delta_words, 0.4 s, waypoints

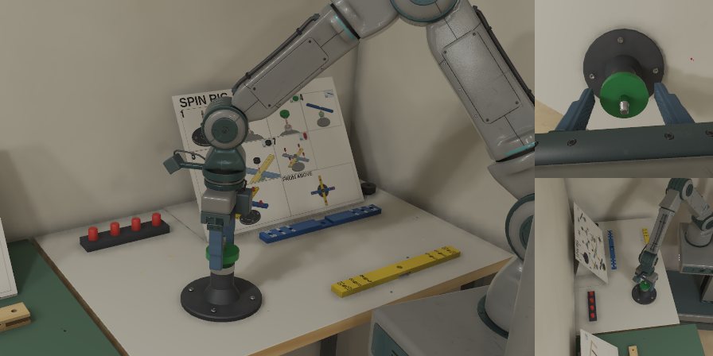R -48 546 1041, 0 100 1, 18 -1 98, 72. Camera 641, 2 37 93, 100 -5 0

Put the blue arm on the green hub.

R right 21 up 57 away 35 ccw 6
